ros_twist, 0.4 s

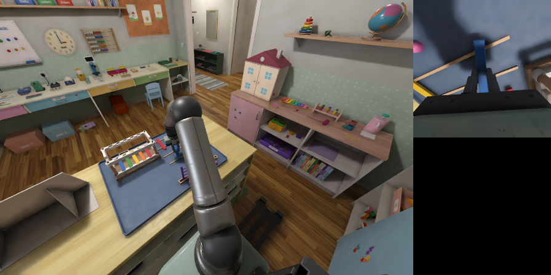R 598 -183 54, 0 0 -100, 35 94 0, 18. Base. Camera -5 94 732, 55 -50 -67, -67 -74 0

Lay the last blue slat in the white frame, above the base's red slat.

twist: {linear: {x: 0.031, y: 0.036, z: 0.207}, angular: {x: 0.00, y: -0.01, z: 0.08}}
gripper: {position: 0.000}
cmd_vel: {linear: {x: 0.000, y: 0.000}, angular: {z: 0.000}}
